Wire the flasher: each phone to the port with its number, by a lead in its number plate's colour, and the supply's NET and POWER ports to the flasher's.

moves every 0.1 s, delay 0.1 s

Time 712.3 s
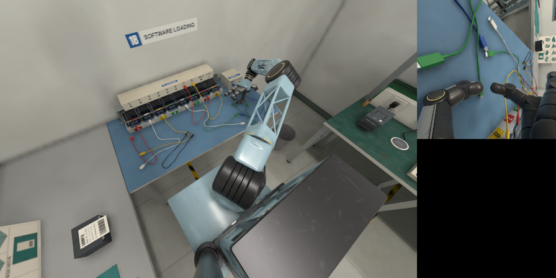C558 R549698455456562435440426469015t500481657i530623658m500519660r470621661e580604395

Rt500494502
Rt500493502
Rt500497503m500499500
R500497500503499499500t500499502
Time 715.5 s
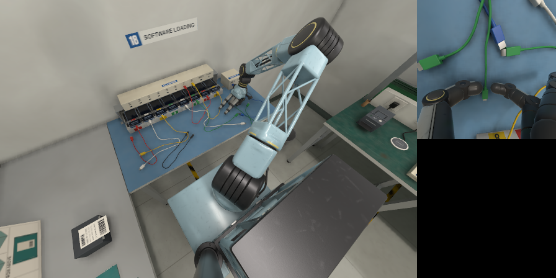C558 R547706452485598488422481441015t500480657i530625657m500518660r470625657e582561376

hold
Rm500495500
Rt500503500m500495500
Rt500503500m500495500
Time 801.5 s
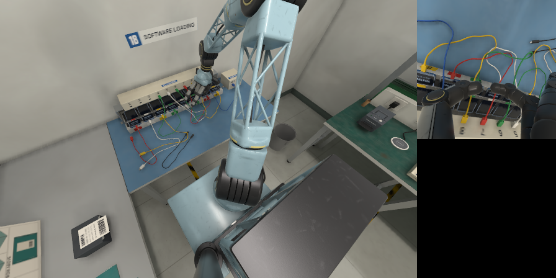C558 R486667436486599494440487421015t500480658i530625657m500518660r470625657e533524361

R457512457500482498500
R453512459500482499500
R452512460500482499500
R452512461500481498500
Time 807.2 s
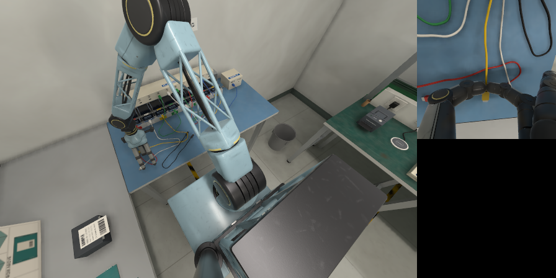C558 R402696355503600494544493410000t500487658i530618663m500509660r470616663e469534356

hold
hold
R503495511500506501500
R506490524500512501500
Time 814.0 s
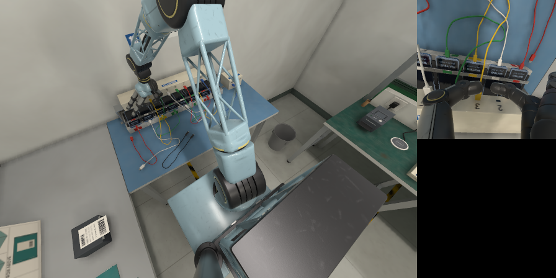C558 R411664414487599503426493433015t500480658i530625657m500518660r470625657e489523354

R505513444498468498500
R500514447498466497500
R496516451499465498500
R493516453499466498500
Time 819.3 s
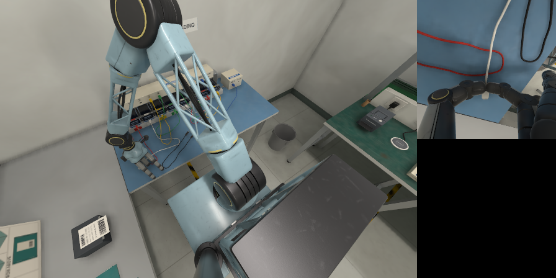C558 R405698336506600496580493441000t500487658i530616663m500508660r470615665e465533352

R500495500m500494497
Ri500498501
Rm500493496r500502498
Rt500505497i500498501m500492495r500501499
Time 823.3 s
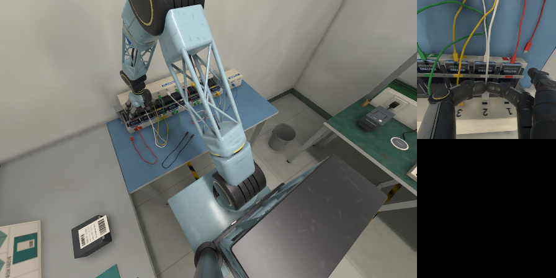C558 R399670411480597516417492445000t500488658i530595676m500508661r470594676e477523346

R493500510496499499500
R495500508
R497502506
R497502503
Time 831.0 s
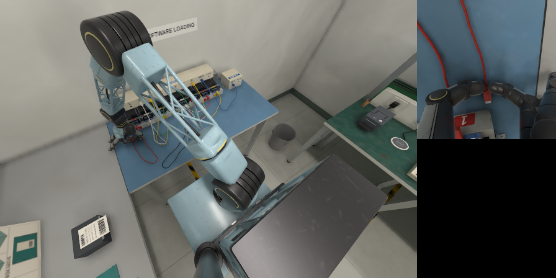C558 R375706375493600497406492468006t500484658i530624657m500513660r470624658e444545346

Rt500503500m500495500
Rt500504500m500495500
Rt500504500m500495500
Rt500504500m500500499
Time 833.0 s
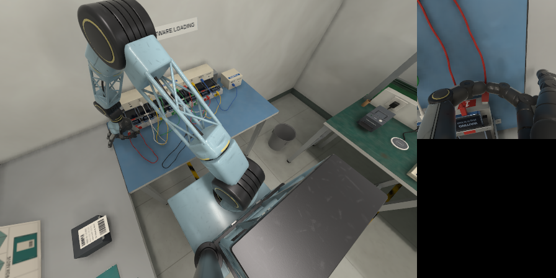C558 R375695375493600497406492468000t500488658i530609669m500507661r470614665e449539343

R519481501500497500500t500509494i500497502m500484490r500497502
R528470506500494500500t500510494r500498501
R531464513499491500500t500511493i500497501m500483489r500496502
R525462526499490499500i500497501m500482488
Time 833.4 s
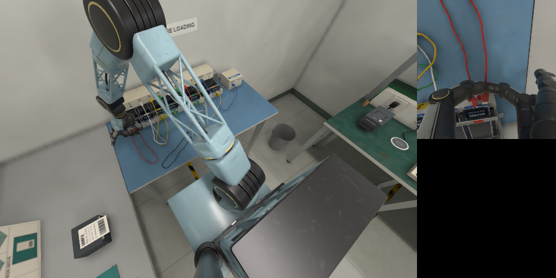C558 R383686376492600497408492462000t500488658i530606671m500507661r470610668e456533343

R515465538499490499500i500497501r500495503
R504471547499491499500t500512492i500498501m500481487r500496502
R497477549499492499500i500498502m500480487r500496502
R492486543t500513492i500497502m500480486r500496502
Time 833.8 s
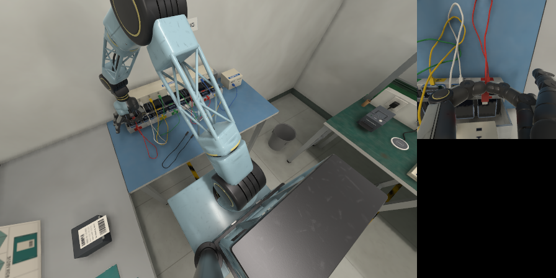C558 R388672392494600495414492449000t500488658i530602672m500507661r470603672e468528347

R489495532i500497502m500479485r500497502
R492500517t500514491i500497501m500478485r500497502e492509506
Ri500497501m500477484r500497502
R500499500t500515490i500497501r500497501
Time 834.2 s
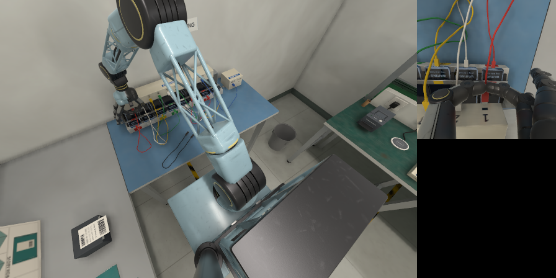C558 R385670403494600494415492447000t500488658i530599674m500507661r470600674e467533353

Ri500497501m500476483r500497501
hold
Ri500498501r500498501
hold
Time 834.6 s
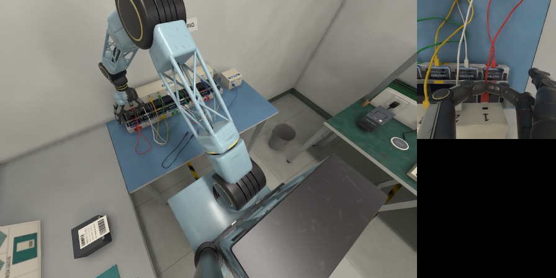C558 R385670403494600495415492448000t500488658i530596675m500507661r470596675e466533353

hold
hold
hold
R497499506497497500500
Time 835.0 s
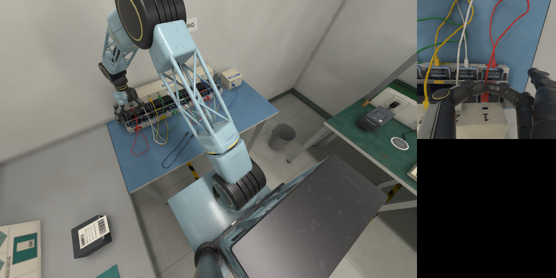C558 R385670403494600495415492448000t500488659i530595676m500507661r470595676e466533353

R494498510494495501500
R495500511494496501500
R497502506
R497502503500500500500
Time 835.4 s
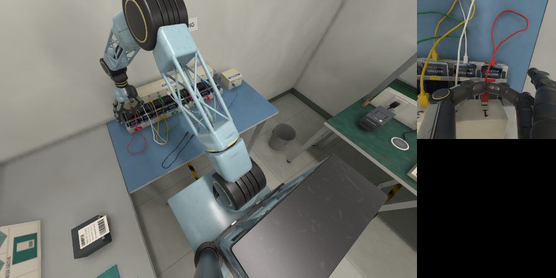C558 R383669406494599488418488444000t500488659i530595676m500507661r470595676e467537358

R498502503
R498501504
R498499504
R497499504
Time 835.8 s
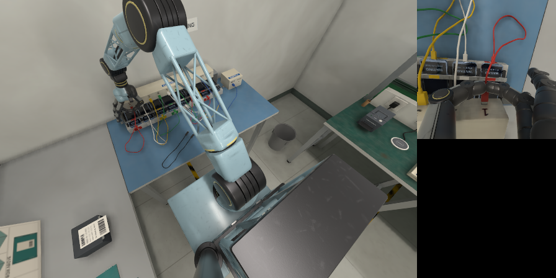C558 R382670408494599488418488444000t500488659i530595676m500507661r470595676e466538359

R497498505
R496498506
R496498506
R495499507
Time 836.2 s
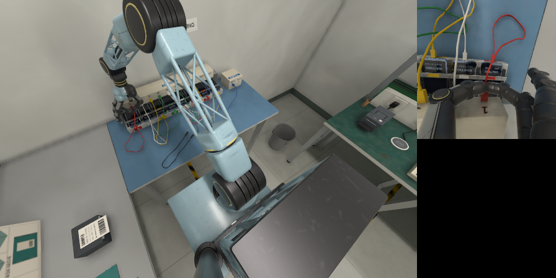C558 R381670409494599488418488444000t500488659i530595676m500507661r470595676e465539360

R495499508
R497499506
hold
hold
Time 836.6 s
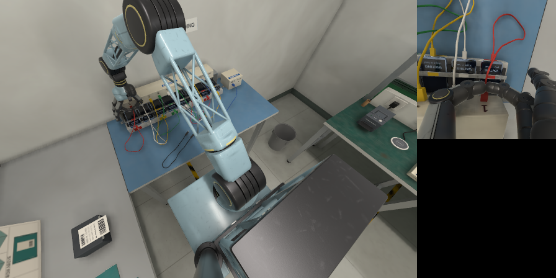C558 R380670410494599488418488444000t500488659i530595676m500507661r470595676e464540361

hold
R499498503
R500498501
R501498499
R502498498
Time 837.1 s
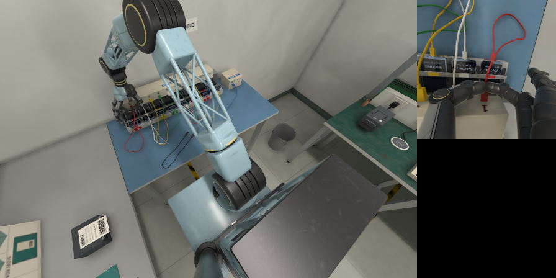C558 R381670409494599488418488444000t500488659i530595676m500507661r470595676e465540360

R502499497
R502499498
hold
hold
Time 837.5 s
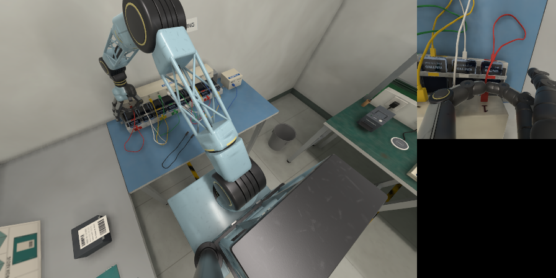C558 R381670409494599488418488444000t500488659i530595676m500507661r470595676e465539360

Rt500515490m500477483
Rt500510493i500508497m500484488r500508496
Rt500500497i500520489m500499495r500517491
Rt500493500i500526483m500510499r500522487
Rt500492500i500521485m500511499r500519487
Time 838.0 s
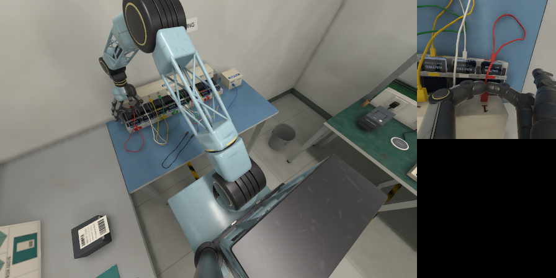C558 R381670409494599488418488444000t500487658i530607670m500508660r470606671e465539360

Rt500492500i500513490m500511501r500514489
Rt500496500m500505501r500509492
hold
hold
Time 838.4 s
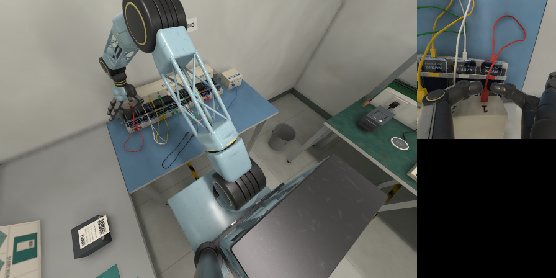C558 R381670409494599488418488444015t500480658i530625657m500518660r470623658e465539360

Rm500499500
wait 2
R503487497m500501500
R509477492m500501500
R526481481
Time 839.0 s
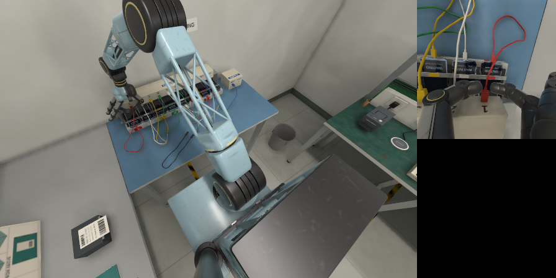C558 R382668408494599488418488444015t500480658i530625657m500517660r470625657e466538359

R542495472
R551506467
R553510468499502500500
R555513474500509499500
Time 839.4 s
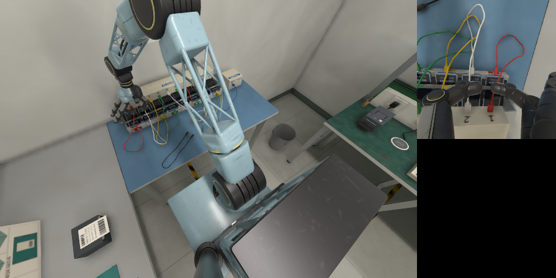C558 R396664398494599489418488444015t500480658i530625657m500518660r470625656e476526351

R558514481500517499500
R559514488501525500500
R561515495501530500500
R560515499501532499500
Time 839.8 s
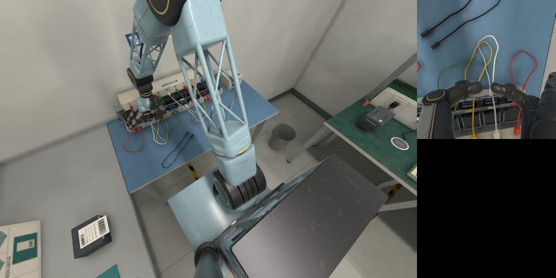C558 R420670390491599492407489464015t500480658i530625657m500518660r470625656e487517344

R560516501501533498500
R559519500502534498500
R558522497502534498500
R555525494502531498500
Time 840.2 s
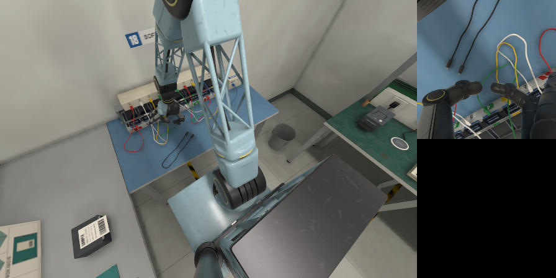C558 R445677389490599498401490511015t500480658i530625657m500518660r470625656e493513339

R552527493501526498500
R543525492501519498500
R531520493501512499500
R516512495500506499500
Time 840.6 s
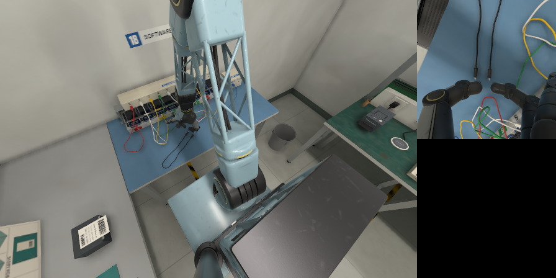C558 R466688387492600504413491548015t500480658i530625657m500518660r470625656e495514341

R506504498500502499500
hold
hold
hold
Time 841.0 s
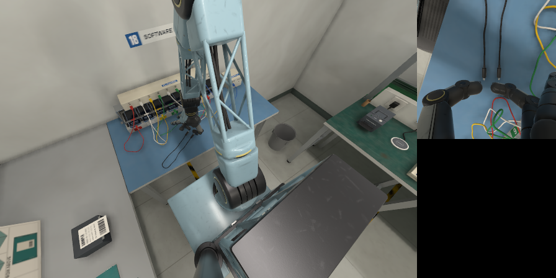C558 R471691386493600504415492553015t500480658i530625657m500518660r470625656e495515343

hold
R499500500
hold
hold
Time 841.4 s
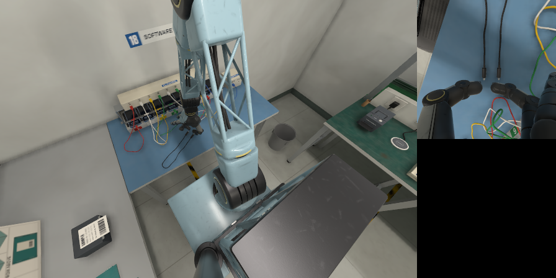C558 R470691386493600505415492552015t500480658i530625657m500518660r470625656e495515343

hold
R497510494
R494519489
R492524488
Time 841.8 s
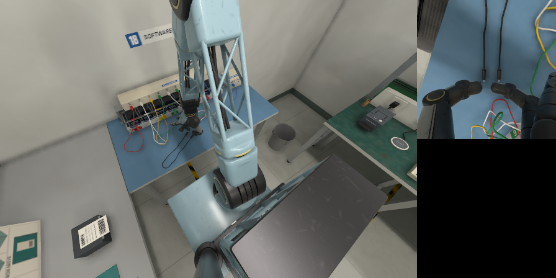C558 R469693384493600504415492552015t500480658i530625657m500518660r470625656e494515344

R494522490500499500500
R497519493
R499516497
R500514499
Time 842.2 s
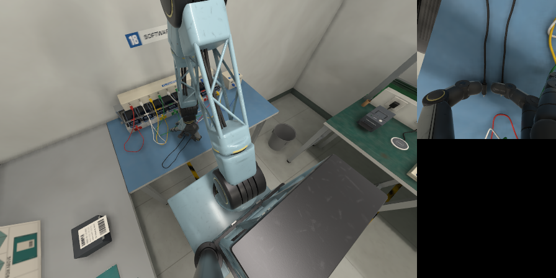C558 R467702381493600504415492552015t500480658i530625657m500518660r470625656e489521351

R500511500
R500506499
hold
Rt500503501m500496500
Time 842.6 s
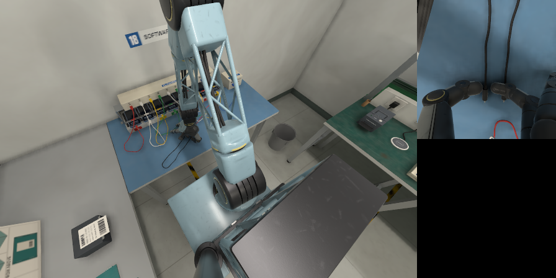C558 R467706381493600504415492552015t500480657i530625657m500518660r470625656e488524355

Rt500504501m500495500
Rm500495500
Rt500504500m500495500
Rt500503500m500495500
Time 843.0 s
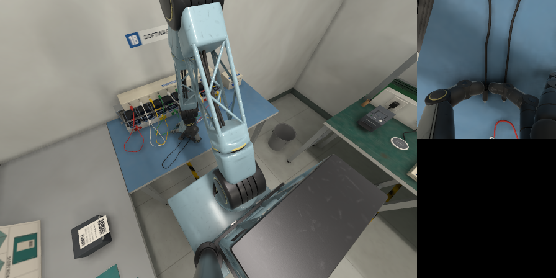C558 R467706380493600504415492552007t500484658i530625657m500514660r470625656e488524355

Rt500503500m500495500
Rt500503501m500495500
Rt500501499m500496498r500499501
Rt500503499i500497502m500494497r500496503
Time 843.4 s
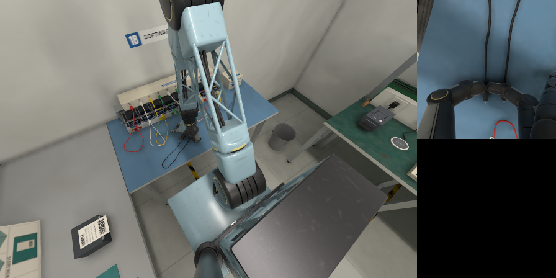C558 R467706380493600504415492552000t500486658i530625657m500510661r470625656e488524355

Ri500496503r500496504
Ri500497503r500496504
Ri500495504r500496503
Rr500495504
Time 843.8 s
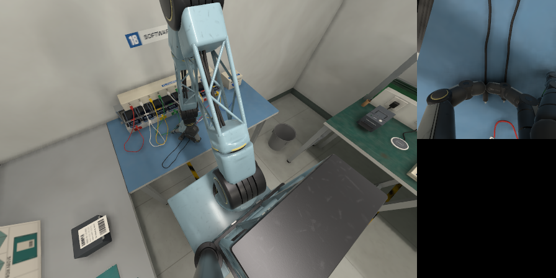C558 R467706380493600504415492552000t500486658i530622660m500509660r470621660e488524355

hold
hold
R500498501
R500492500
R500483500
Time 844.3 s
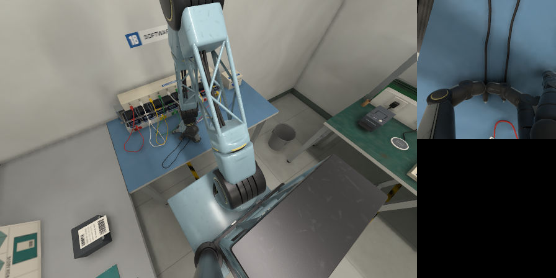C558 R467706380493600504415492552000t500486658i530617663m500508660r470617663e488524355

R500477500
R500475500t500504498i500498501m500494497r500498501
R500481500
R500490500i500497502m500493496r500497502
